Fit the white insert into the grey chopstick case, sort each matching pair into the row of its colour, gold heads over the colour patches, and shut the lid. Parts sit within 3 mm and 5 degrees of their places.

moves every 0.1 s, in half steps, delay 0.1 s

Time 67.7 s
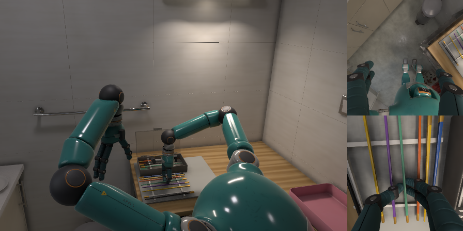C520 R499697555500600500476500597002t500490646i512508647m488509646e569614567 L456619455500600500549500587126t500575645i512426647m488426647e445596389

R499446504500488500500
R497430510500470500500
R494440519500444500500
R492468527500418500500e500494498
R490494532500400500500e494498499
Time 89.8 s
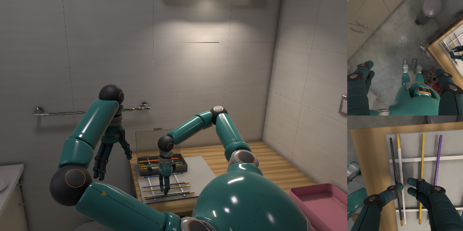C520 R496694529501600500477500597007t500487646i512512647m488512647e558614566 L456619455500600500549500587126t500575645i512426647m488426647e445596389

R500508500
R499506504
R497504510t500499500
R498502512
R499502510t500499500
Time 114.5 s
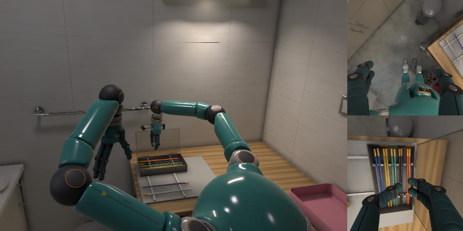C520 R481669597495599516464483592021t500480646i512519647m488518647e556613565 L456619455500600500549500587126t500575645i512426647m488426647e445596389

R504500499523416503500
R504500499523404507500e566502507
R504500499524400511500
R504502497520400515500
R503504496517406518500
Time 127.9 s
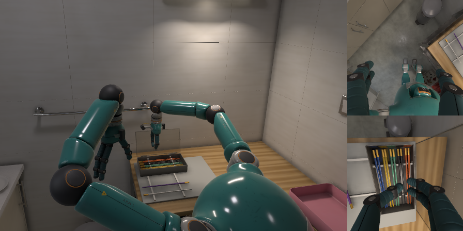C520 R482669597497599512472487595005t500488646i512511647m488511647e554613565 L456619455500600500549500587126t500575645i512426647m488426647e445596389

R500500502489434495500t500505500i500494500m500494500
R500500502487414492500t500502499i500498499m500498499
R498502502488402487500t500505498i500495498m500496498e461508495
R498502502490394483500t500506498i500495498m500496498
R498500500491392481500
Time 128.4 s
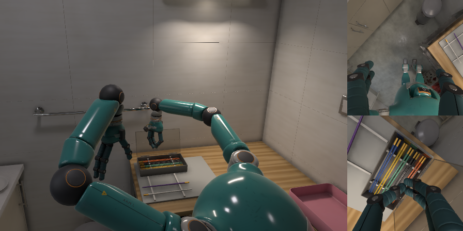C520 R481669597502600500412502548000t500495645i512504646m488505646e547615564 L456619455500600500549500587126t500575645i512426647m488426647e445596389

R498502500495392480500t500502500i500499500m500499500
R498500500499392480500m500499500e462502485
R500500498503392479500i500498499m500498500
R499500496508392481500t500502499
R497500496512392482500e514486502
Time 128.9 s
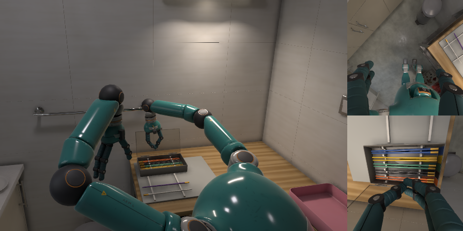C520 R481670597518598510414520454000t500495645i512504646m488505646e540617561 L455619455500600500549500587126t500575645i512426647m488426647e445596389

R500500498516392484500
R504504499517394488500
R507518509517398492500e567494519
R511536523518402496500e575500520
R514550532516414498500
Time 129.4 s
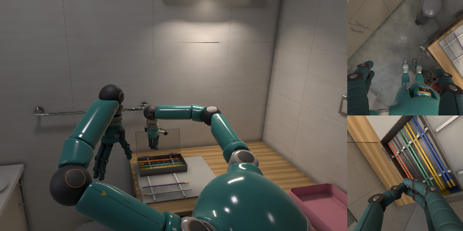C520 R482673599504593538490538408000t500495645i512504646m488505646e554614565 L456619455500600500549500587126t500575645i512426647m488426647e445596389

R517556534512434500500
R511546525508460501500
R506532511504482501500
R501516504502494500500
R500508502
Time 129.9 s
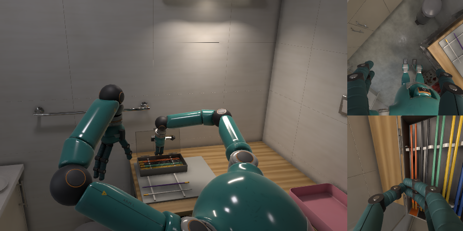C520 R484684605490590543521544413000t500495645i512504646m488505646e563618568 L456619455500600500549500587126t500575645i512426647m488426647e445596389

hold
hold
hold
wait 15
R503516496
R505532491
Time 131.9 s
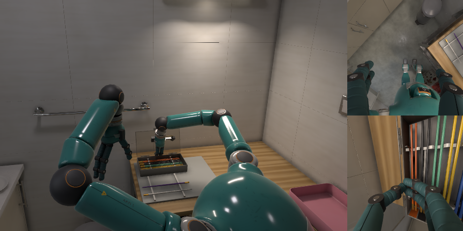C520 R484684605490590543521544413000t500495645i512504646m488505646e563619568 L456619455500600500549500587126t500575645i512426647m488426647e445596389

R505534491
R503528492
R501520494
R500516498
hold
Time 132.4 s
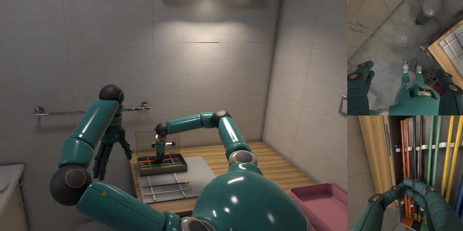C520 R485692603490590543521544413000t500495645i512504646m488505646e563621568 L456619455500600500549500587126t500575645i512426647m488426647e445596389

hold
hold
hold
hold
hold
R500502500
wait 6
R500500502
R503500504
R504500503
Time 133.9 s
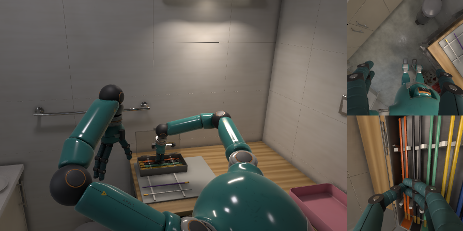C520 R485692603490590543521544413000t500495645i512504646m488504646e563621568 L456619455500600500549500587126t500575645i512426647m488426647e445596389

R504500503
R502498502
R500494502
R500484500
R500478500
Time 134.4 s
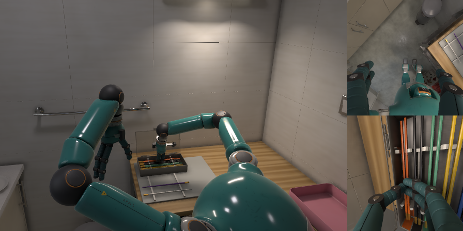C520 R486691604490590543521544413000t500495645i512504646m488504646e564620568 L456619455500600500549500587126t500575645i512426647m488426647e445596389

R500484500
hold
R500500500
hold
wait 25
R504482499496500501500
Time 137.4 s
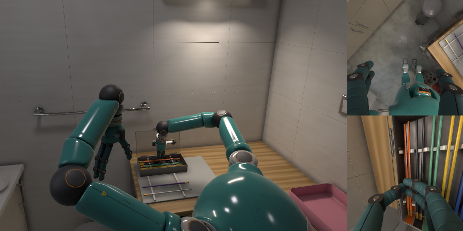C520 R486689604490590543521544413000t500495645i512504646m488504646e564620568 L456619455500600500549500587126t500575645i512426647m488426647e445596389

R512464496490500497500t500498500i500502500m500502500
R531446492475500493500t500494500i500506500m500506500
R545440488462500491500t500493500i500507500m500507500e522478495
R543440488462500491500
R531448492471500494500
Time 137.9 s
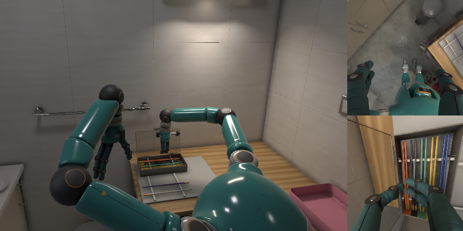C520 R494676601495598521523521405005t500488645i512510646m488510646e568616568 L456619455500600500549500587126t500575645i512426647m488426647e445596389

R518462496483500496500
R504474499
R500488500
R500496500
R500498500
